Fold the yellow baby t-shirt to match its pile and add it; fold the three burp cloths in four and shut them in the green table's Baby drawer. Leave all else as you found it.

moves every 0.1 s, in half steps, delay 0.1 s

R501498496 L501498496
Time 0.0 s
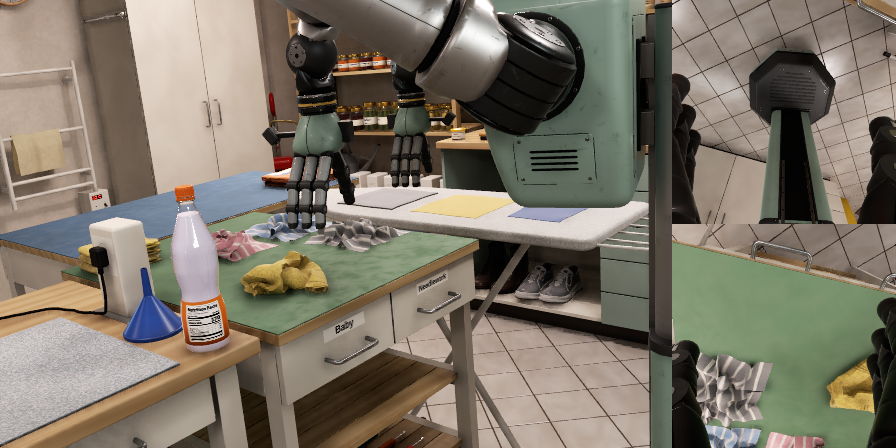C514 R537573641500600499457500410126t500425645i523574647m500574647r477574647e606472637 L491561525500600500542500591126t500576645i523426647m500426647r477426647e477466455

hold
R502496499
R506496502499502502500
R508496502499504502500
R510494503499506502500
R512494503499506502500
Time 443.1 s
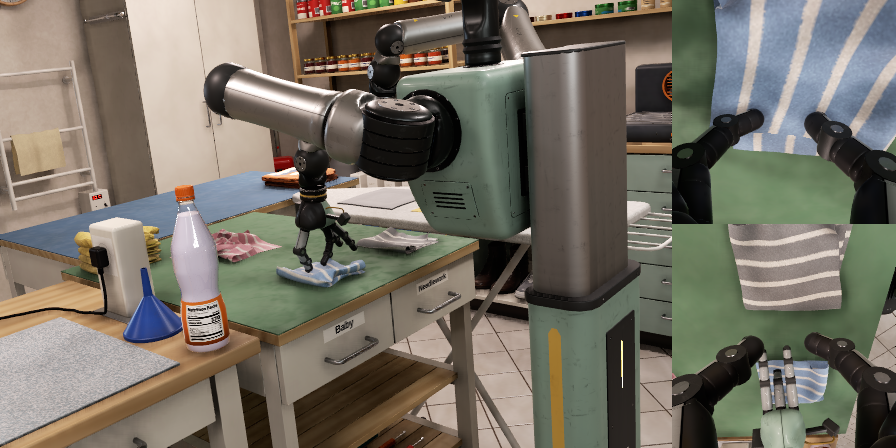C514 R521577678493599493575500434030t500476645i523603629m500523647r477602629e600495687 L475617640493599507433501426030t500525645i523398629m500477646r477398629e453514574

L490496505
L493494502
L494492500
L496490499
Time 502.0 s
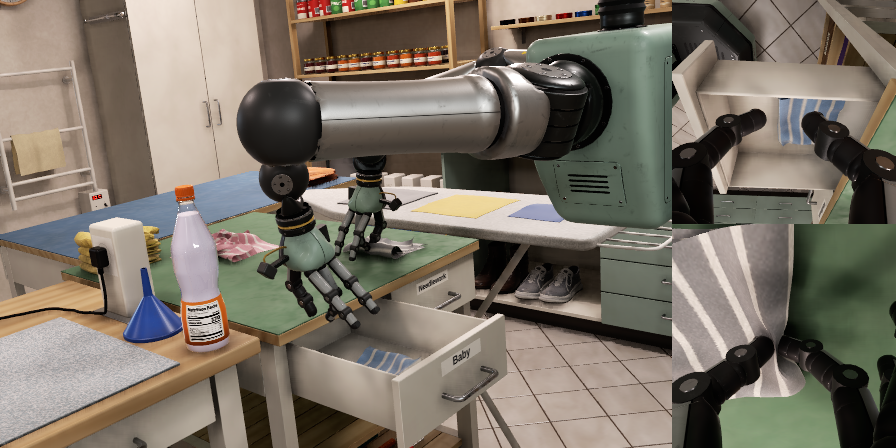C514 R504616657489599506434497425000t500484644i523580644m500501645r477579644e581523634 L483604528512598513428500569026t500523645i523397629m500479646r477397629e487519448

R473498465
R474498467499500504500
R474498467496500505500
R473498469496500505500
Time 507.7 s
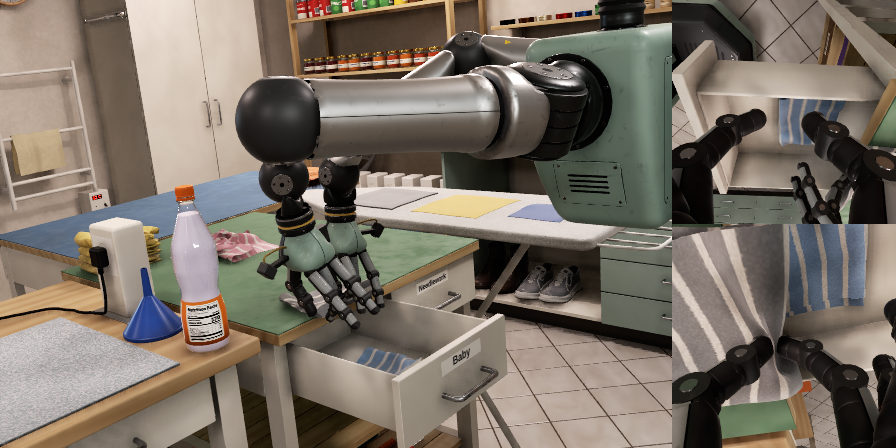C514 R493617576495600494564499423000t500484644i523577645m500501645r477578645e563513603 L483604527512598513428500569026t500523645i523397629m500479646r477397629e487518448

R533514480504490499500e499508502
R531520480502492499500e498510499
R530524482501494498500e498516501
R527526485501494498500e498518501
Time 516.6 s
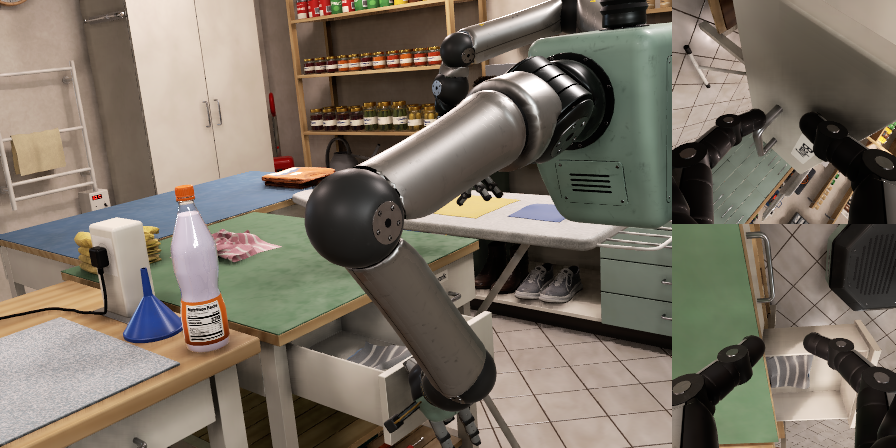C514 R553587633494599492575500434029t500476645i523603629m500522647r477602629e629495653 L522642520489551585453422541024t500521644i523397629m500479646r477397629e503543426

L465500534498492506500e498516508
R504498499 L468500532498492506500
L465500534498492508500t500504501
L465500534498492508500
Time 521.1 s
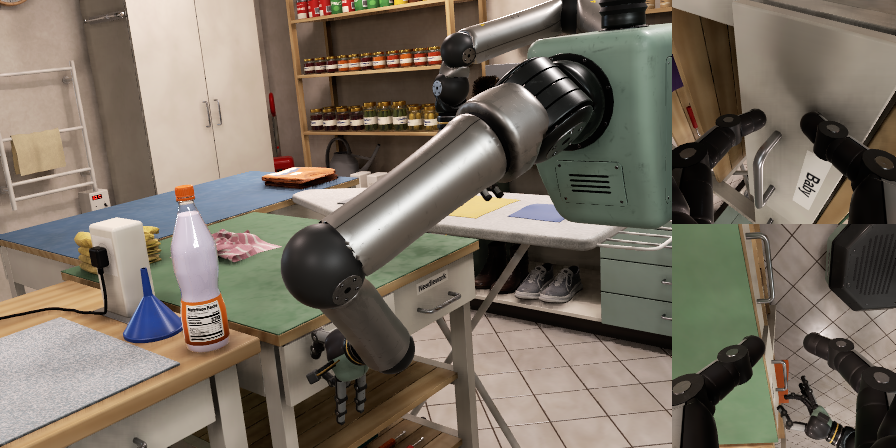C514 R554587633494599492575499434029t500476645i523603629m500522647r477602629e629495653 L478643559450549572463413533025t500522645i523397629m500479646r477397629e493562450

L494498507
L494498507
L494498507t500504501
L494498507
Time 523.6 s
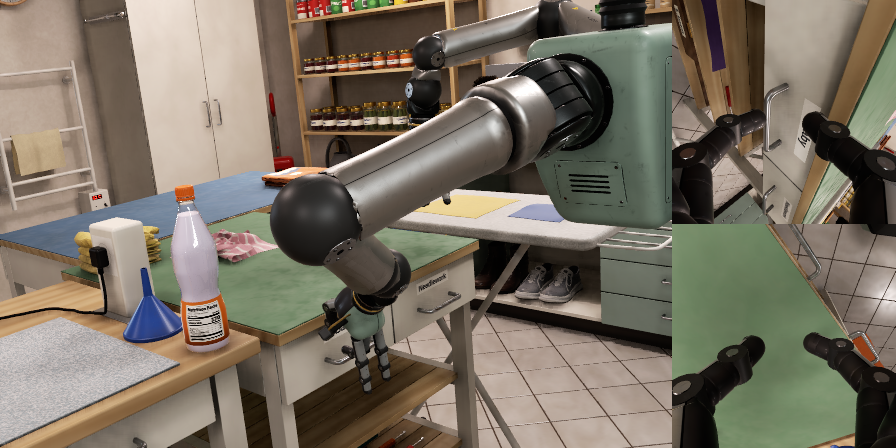C514 R536587643489599498518500402029t500476645i523603629m500522647r477602629e616499651 L490625552463573558445433549027t500523645i523397629m500479646r477397629e492543440

R467502520499528502500 L516442501482500484500e468458545
R467502520499530502500e467502486 L517442505480500484500e463462562
R467500520501532502500e463500485 L517438507478498483500
R465498519501532502500 L516436511478496483500
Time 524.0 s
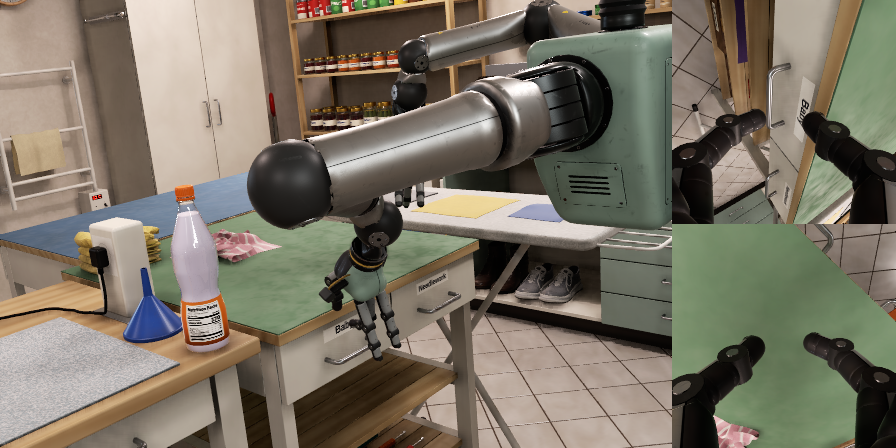C514 R527587648488599501495500400029t500476645i523603629m500522647r477602629e609500648 L493612553472583548437447557027t500523645i523397629m500479646r477397629e485534451

R467502522500532500500 L516438511478498483500e468454576
R465502521499532502500e473506486 L515438519478498483500e476446574
R465502521501532502500e459514482 L514438525478498481500e480440577
R466500524502532501500e453510476 L511440532478500481500e488430578
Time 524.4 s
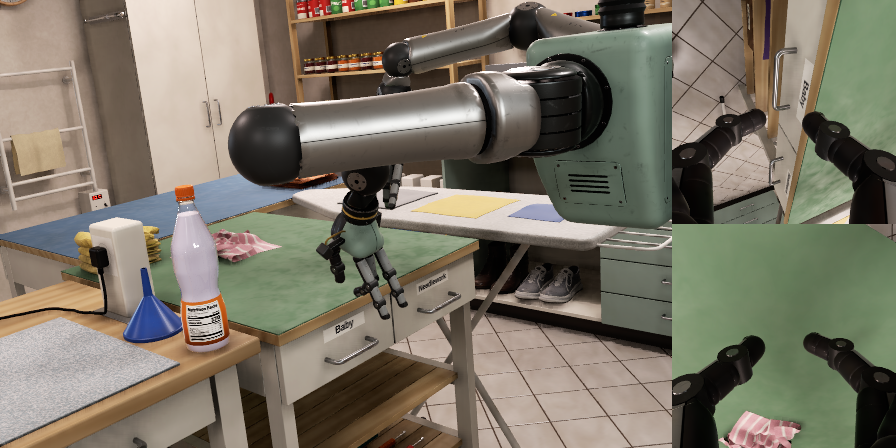C514 R520588652488599503473499404029t500476645i523603629m500522647r477602629e603501646 L496601555481591536431462562027t500523645i523397629m500479646r477397629e481526462

R464502523502532501500e451502469 L510440538478500481500e496420578
R464500523501532502500e451506467 L508438544478500481500e503416582
R465500521501530502500 L508438550478500481500e512418582
R467500522501528502500 L508442552482500482500e519422578
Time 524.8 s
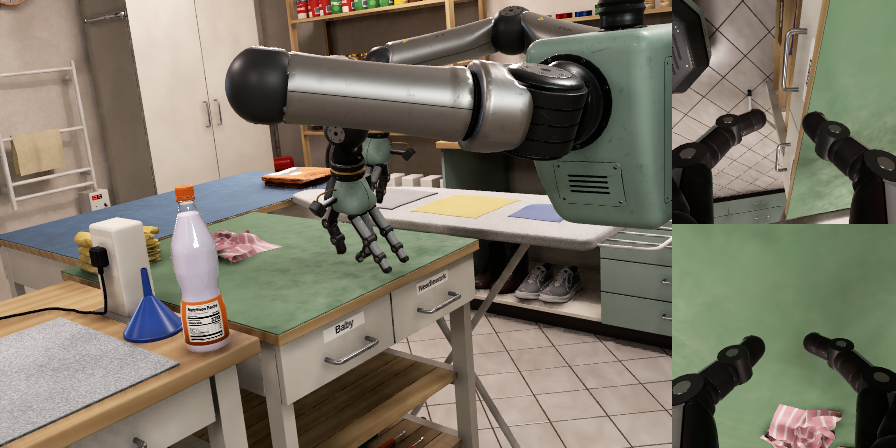C514 R511589657489599506451500413029t500476645i523603629m500522647r477602629e593502640 L497588564495598521427482566027t500523645i523397629m500479646r477397629e480510478

R469500520501526502500 L506448550484500485500e526426576
R477500516502522501500 L503458538487498488500e527438564
R485500510500516500500 L504468530490500491500e523454548
R493498504500508500500 L502482515e514476529
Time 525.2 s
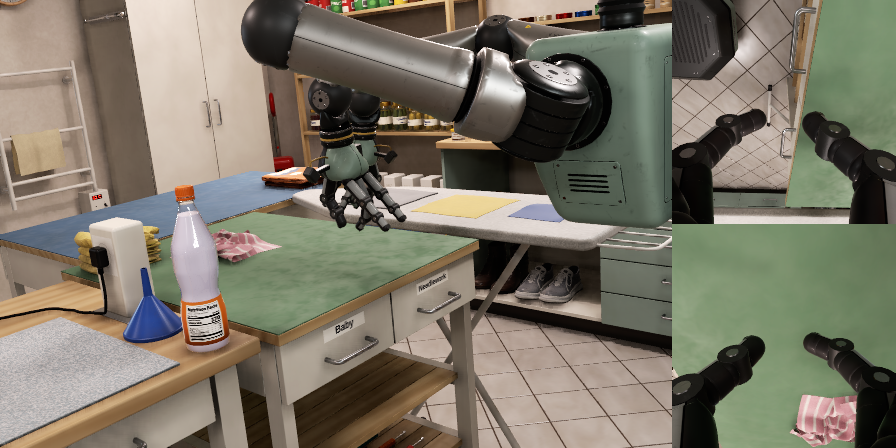C514 R505589661490599509436500424029t500476645i523603629m500522647r477602629e584506633 L498578573506599510425498566027t500523645i523397629m500479646r477397629e485494493

hold
hold
hold
hold
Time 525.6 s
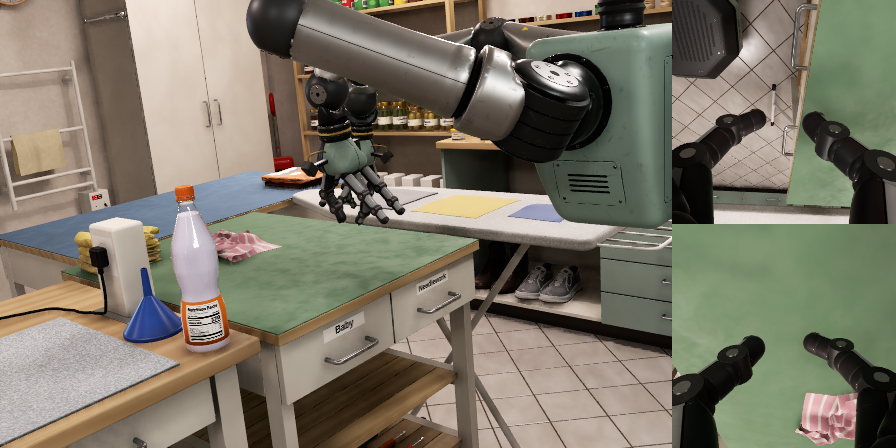C514 R504589662490599509434500425029t500476645i523603629m500522647r477602629e582507631 L498577575507599509426500567027t500523645i523397629m500479646r477397629e487490496

L502498501 B501500500
B506502500
B514504500
B523506500
R496504501500502500500 B531508500
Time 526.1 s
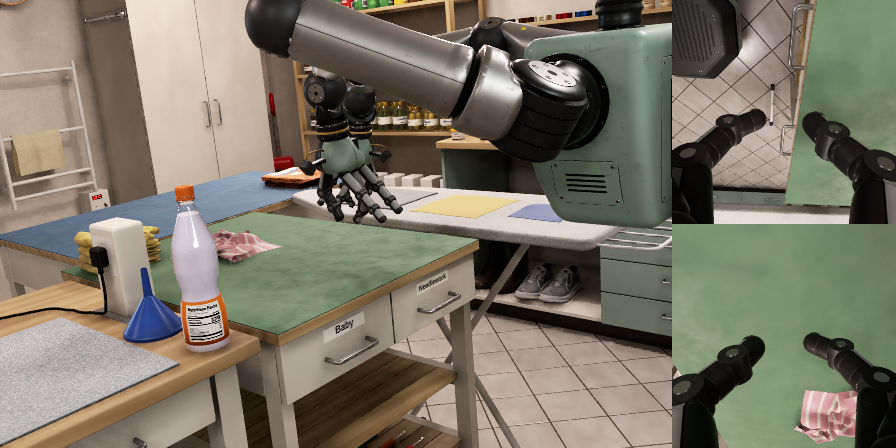C514 R502589663490599509434500425029t500476645i523603629m500522647r477602629e579507632 L496576576507599509426499567027t500523645i523397629m500479646r477397629e484490497

B537510500
B542511500
B545512501
B547513501
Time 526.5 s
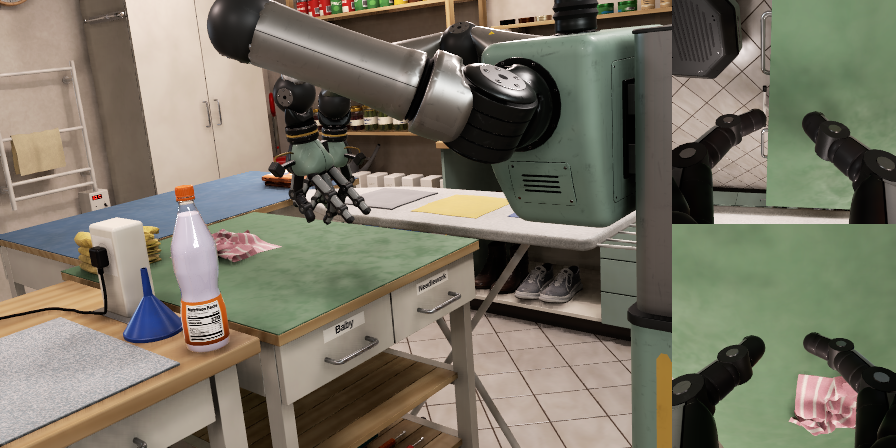C514 R486590671490599509433500426029t500476645i523603629m500522647r477602629e564507640 L481577584507599509426500567027t500523645i523397629m500479646r477397629e470490505

B549513500
B548513500
B546512500
B543511500
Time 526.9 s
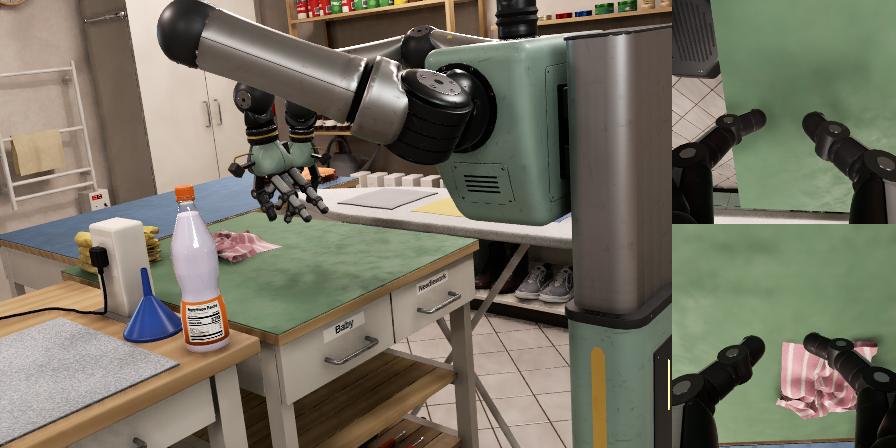C514 R467589680490599509433500425029t500476645i523603629m500522647r477602629e545507650 L461577593507599509426499567027t500523645i523397629m500479646r477397629e450490514

B539510500
B532509500
B525507500
B518505500
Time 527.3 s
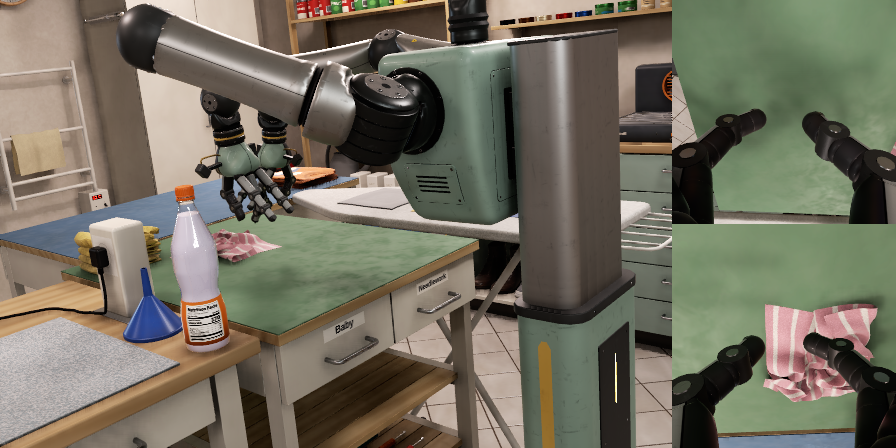C514 R451589688490599509433500425029t500476645i523603629m500522647r477602629e529507658 L445577601507599509426500567027t500523645i523397629m500479646r477397629e434490522

R509496496 B510502501
hold
hold
hold
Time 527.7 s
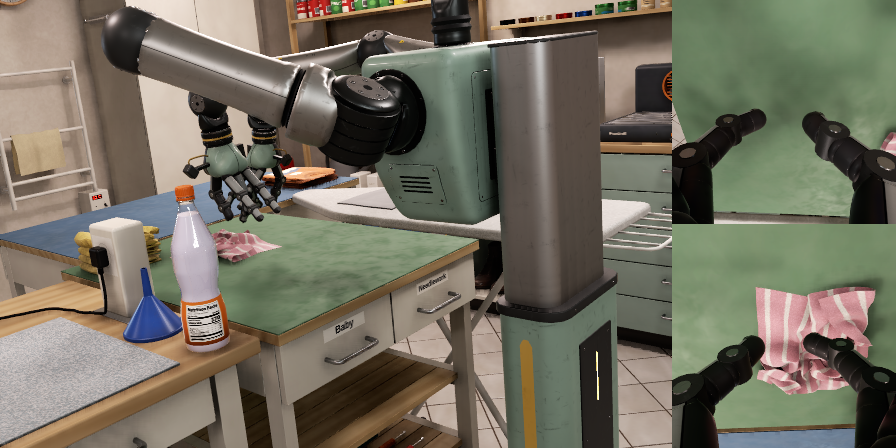C514 R446589690490599509434500425029t500476645i523603629m500522647r477602629e525506661 L441577603507599509425499567027t500523645i523397629m500479646r477397629e430490524

hold
hold
hold
hold
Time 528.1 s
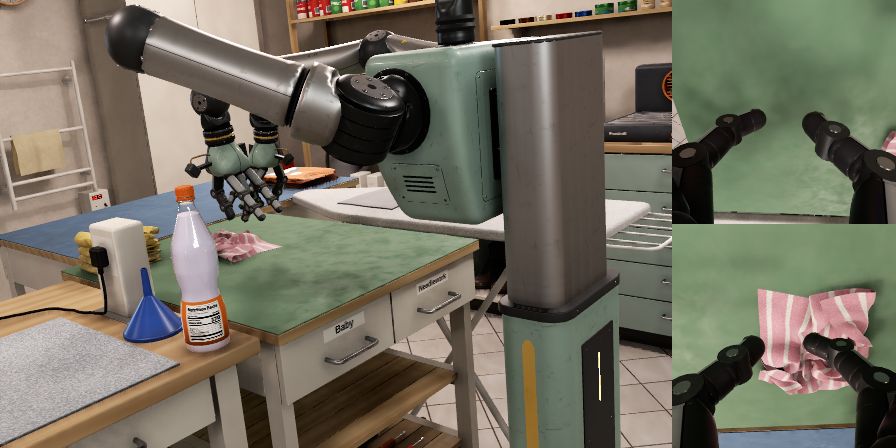C514 R446589690490599509434500425029t500476645i523603629m500522647r477602629e524507660 L441577603507599509426499567027t500523645i523397629m500479646r477397629e430490524

hold
hold
hold
R502504499 L502504501
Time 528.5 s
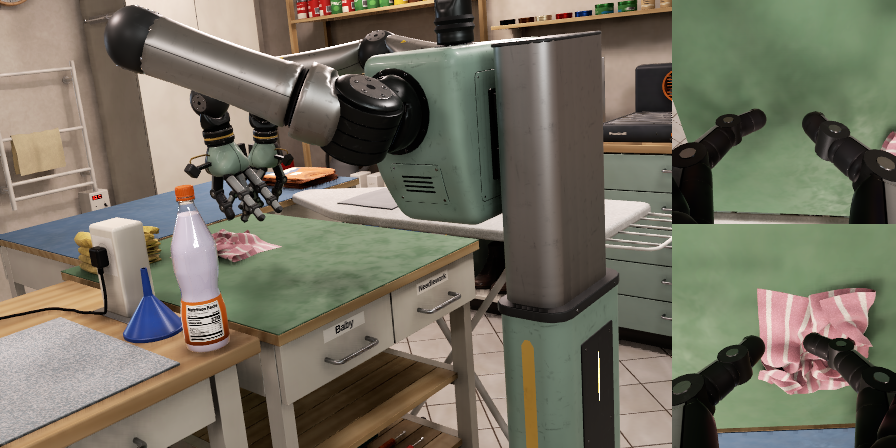C514 R446589690490599509434500425029t500476645i523603629m500522647r477602629e524507660 L441577603507599509426499567027t500523645i523397629m500479646r477397629e430490524

R502516499e492524493 L502516501e500520506
R504532499e493540494 L502532499e501536504
R504544499e495550496 L502544499e499546504
R502548499e495550496 L502548499e498546506
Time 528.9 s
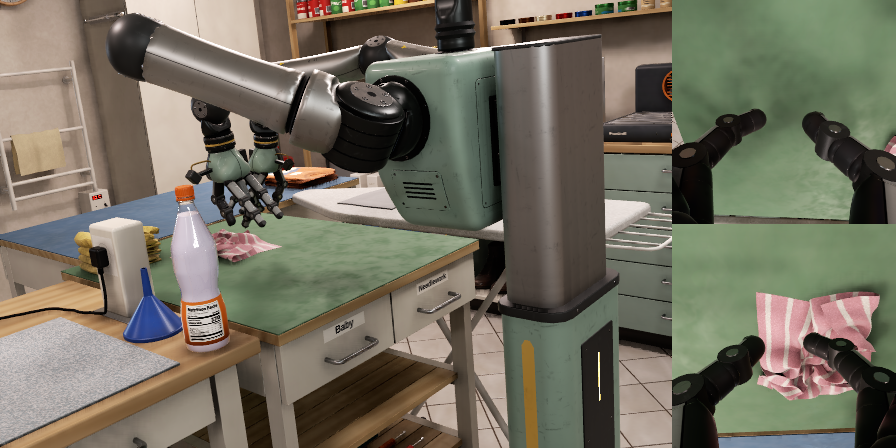C514 R446595690490599509434500425029t500476645i523603629m500522647r477602629e524513660 L441582603507599509426499567027t500523645i523397629m500479646r477397629e430497525

R505546497e493550496 L502546499e498546506
R505534497e493544494 L502536499e501542504
R504518499e494532492 L502520499e503530503
L502504499
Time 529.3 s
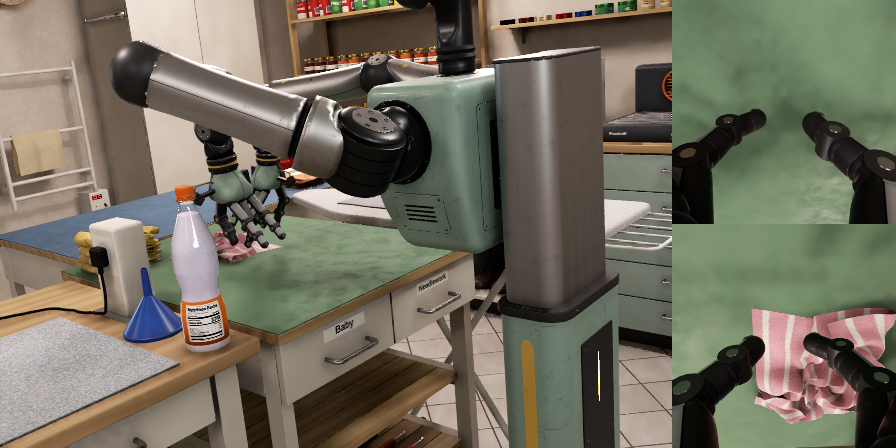C514 R446604690490599509434500425029t500476645i523603629m500522647r477602629e524522660 L441592603507599509425500567027t500523645i523397629m500479646r477397629e430505524

hold
hold
hold
hold
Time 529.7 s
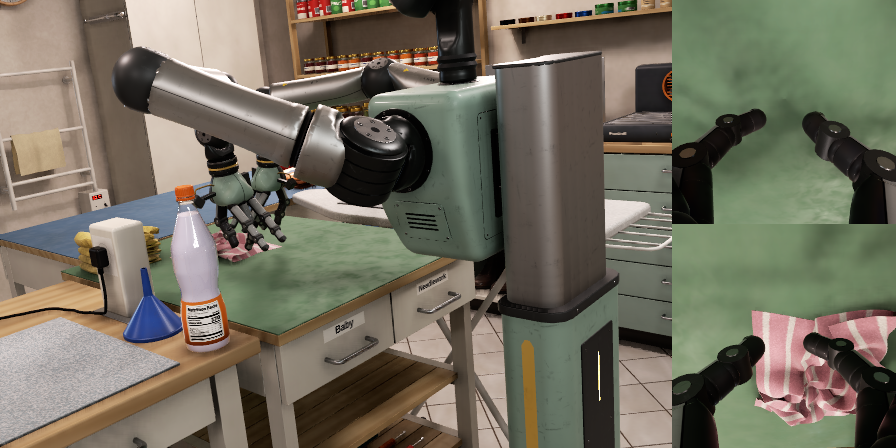C514 R446604690490599509434500425029t500476645i523603629m500522647r477602629e524522660 L441591603507599509425499567027t500523645i523397629m500479646r477397629e430505524

R499506504500502500500
R493510508500506500500
R490516512498510499500
R490520514498512499500
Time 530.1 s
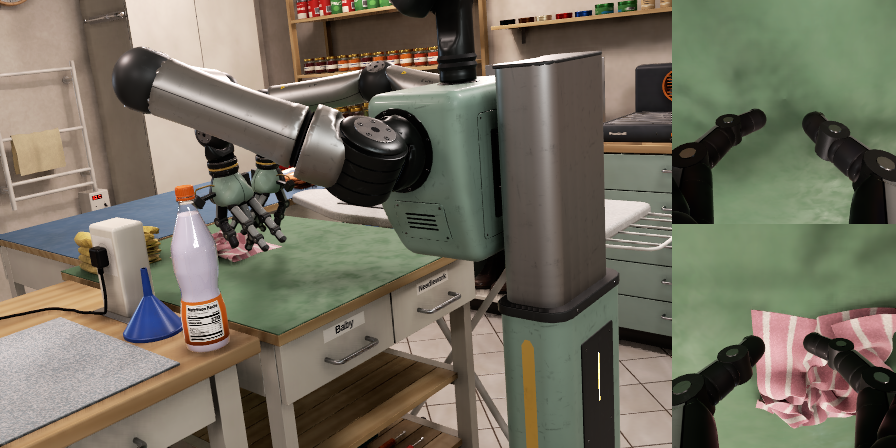C514 R445605691490599509432500427029t500476645i523603629m500522647r477602629e522524658 L441592603507599509426499567027t500523645i523397629m500479646r477397629e430505524

R491524510500512500500
R493524508500512500500
R498524506500510500500
R499524502
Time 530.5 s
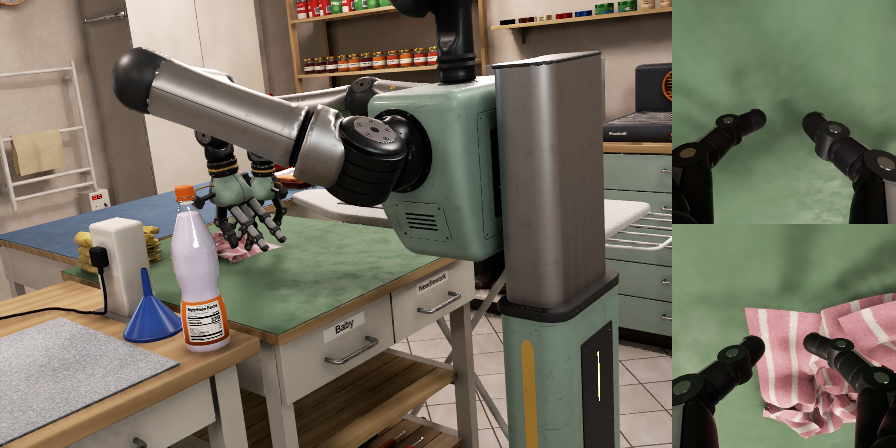C514 R442611694492599509425500433029t500476645i523603629m500522647r477602629e514532650 L441592603507599509425499567027t500523645i523397629m500479646r477397629e430505524

R504524501500502500500
R506524500
R504518499
R505514497
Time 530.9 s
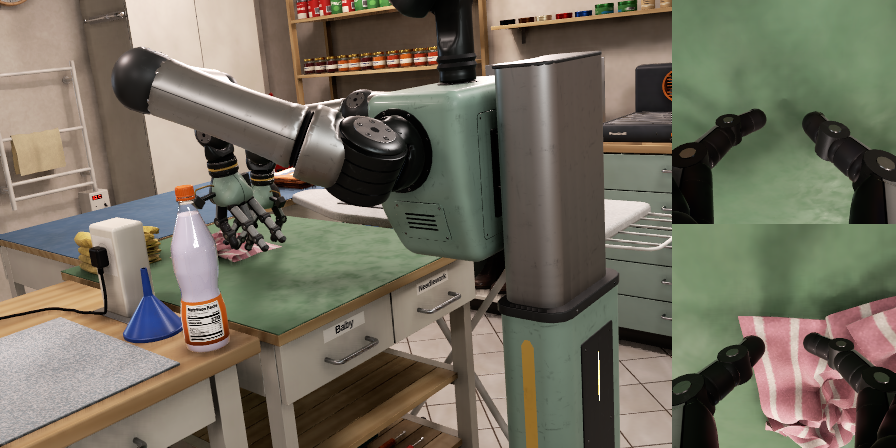C514 R442616695492599509424500435029t500476645i523603629m500522647r477602629e512537647 L441592603507599509426499567027t500523645i523397629m500479646r477397629e430505524

hold
hold
R507498498
hold
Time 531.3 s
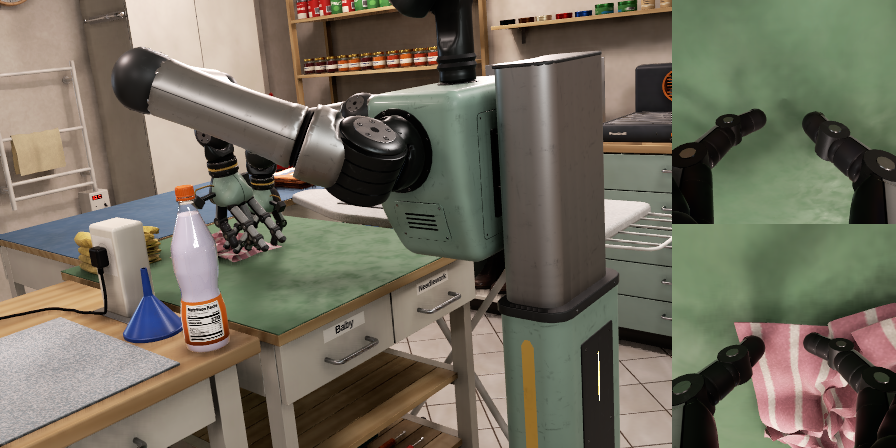C514 R441618695492599509424500435029t500476645i523603629m500522647r477602629e511539647 L441592603507599509426499567027t500523645i523397629m500479646r477397629e430505524

hold
hold
R509498496
R510498495
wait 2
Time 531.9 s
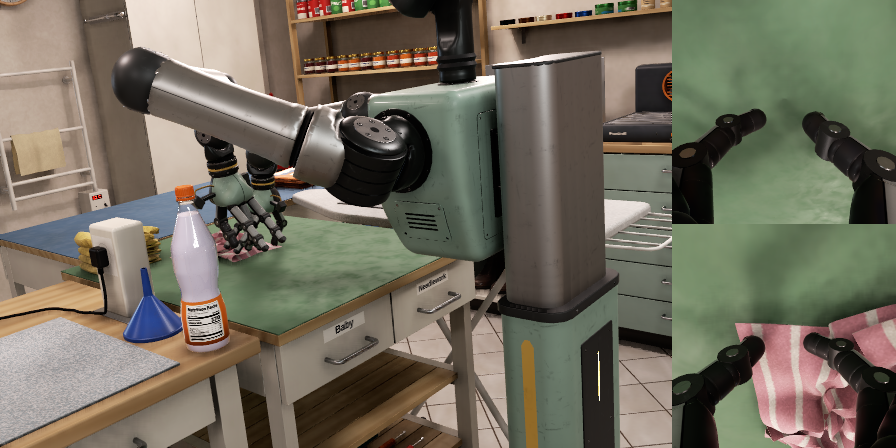C514 R442618695492599509424500435029t500476645i523603629m500522647r477602629e512538648 L441592603507599509425499567027t500523645i523397629m500479646r477397629e430505524

hold
R507500498
R507502498
R507504498
R507506498
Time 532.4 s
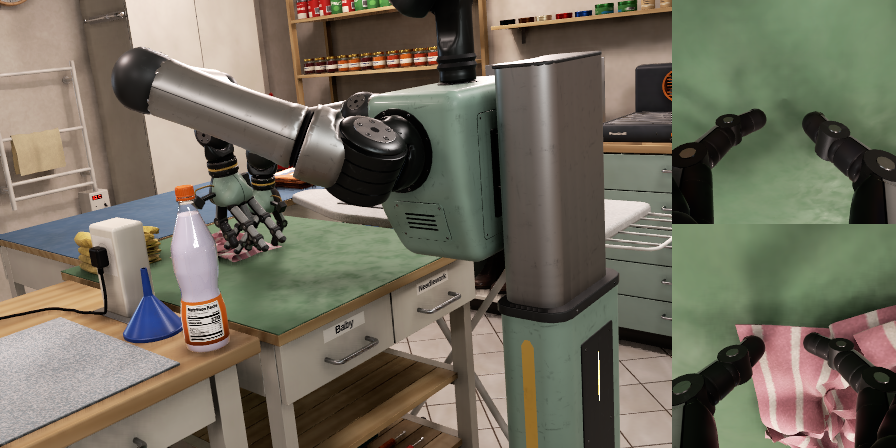C514 R442618695492599509424500435029t500476645i523603629m500522647r477602629e512538648 L441592603507599509426499567027t500523645i523397629m500479646r477397629e430505524

R507506498
hold
Rm500499500
hold
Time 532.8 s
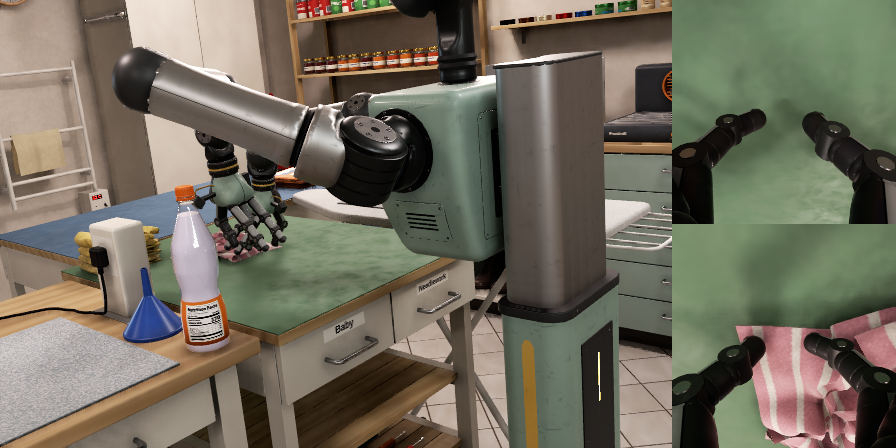C514 R442619695492599509424500435028t500477645i523603629m500523647r477602629e512539648 L441592603507599509426499567027t500523645i523397629m500479646r477397629e430505524

hold
R510506495
R519506491
R531506486496500499500
R543506481495500496500
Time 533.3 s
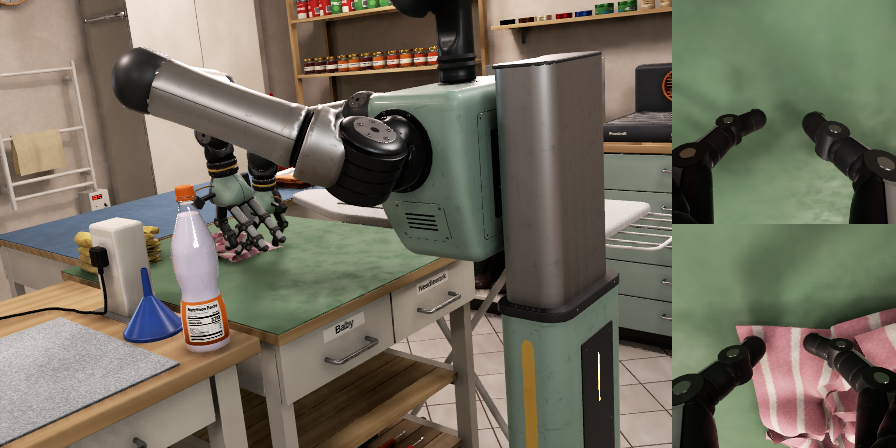C514 R443619694492599509424500435027t500477645i523603629m500522646r477602629e516536653 L441592603507599509425499567027t500523645i523397629m500479646r477397629e430505524

R548508478t500498501
R548508478495500496500
R548508478t500497501
R545508480497500497500
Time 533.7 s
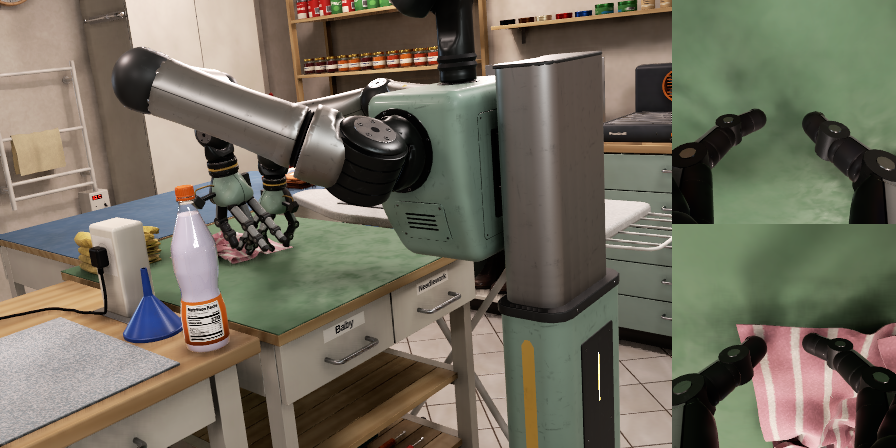C514 R451619691494600507424500435026t500478644i523603629m500521646r477602629e524533663 L441592603507599509426499567027t500523645i523397629m500479646r477397629e430505524

R545508480
R547508480t500496501
R547508480
R547508480m500501501
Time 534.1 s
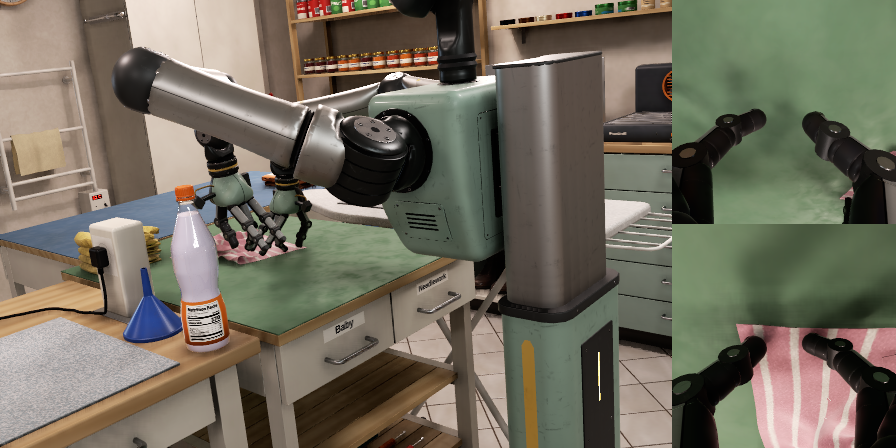C514 R459619687495600506424500435026t500477644i523603629m500521646r477602629e534531671 L441592603507599509426499567027t500523645i523397629m500479646r477397629e430505524

R547508480
R545508480
R545508482
R547508482497500497500t500497502
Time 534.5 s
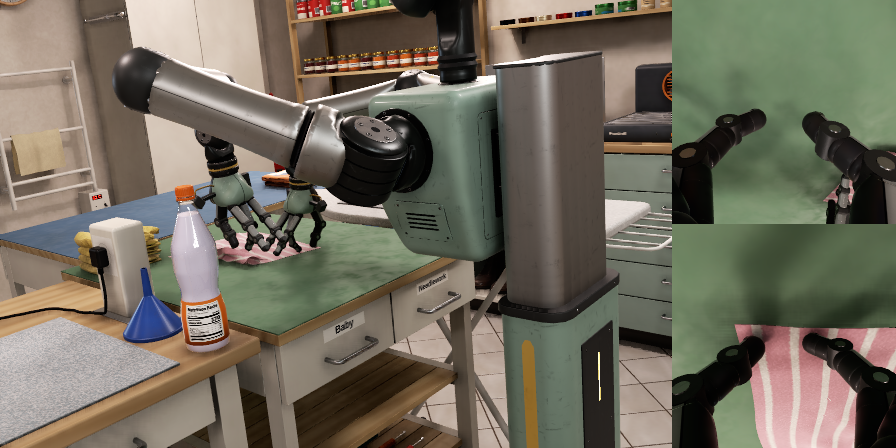C514 R469619683495600506424500435028t500476645i523603629m500522646r477602629e546531679 L441592603507599509426499567027t500523645i523397629m500479646r477397629e430505524

R547508480m500501501
R547508480
R547508482
R547508482
